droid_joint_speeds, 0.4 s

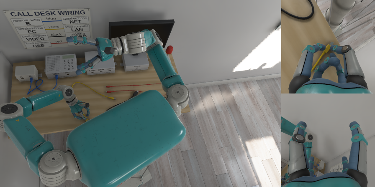R joints 84 30 -20 128 66 -64 134, 305 52 630, 26 96 -7, 96 -27 -4, 126, tips 0 -73 123, 72 0 123, 0 72 123, -72 0 123. L joints 72 33 -97 91 -68 63 -124, 309 85 36, -51 -18 -84, -86 12 50, 0, tips 0 17 123, 18 0 123, 0 17 79, -15 0 123. Torso joints 484. Base. Camera -116 159 1196, 30 -35 -89, -54 -83 15

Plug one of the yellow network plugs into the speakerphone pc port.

[0.00, 0.00, 0.00, 0.00, 0.00, 0.00, 0.00, 0.00, 0.000, 0.000, 0.000, 0.000, 0.000, 0.000, 0.000, 0.000, 0.000, 0.000, 0.000, 0.000, -0.04, 0.02, 0.03, -0.02, 0.02, 0.00, -0.07, 1.00, 0.000, 0.000, 0.000, 0.000, 0.000, 0.000, 0.000, 0.000, 0.000, 0.000, 0.000, 0.000, 0.000, 0.000, 0.000, 0.000]
